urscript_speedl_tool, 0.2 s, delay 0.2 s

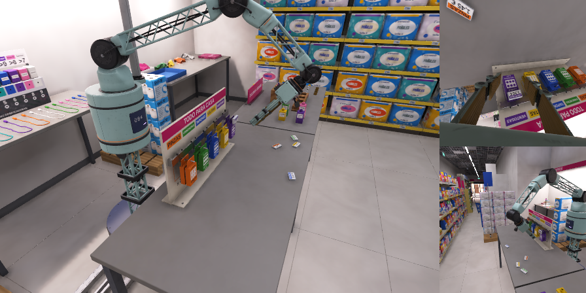R 184 529 1188, -71 70 -1, -34 -36 -87, 72. Base. Camera 1574, -1 50 87, 100 1 0

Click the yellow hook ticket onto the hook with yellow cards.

speedl(in_tool([0.153, -0.112, -0.087, -0.23, 1.10, 0.49]), a=5)
rq_move(151)
set_base([0.000, 0.000, 0.00])
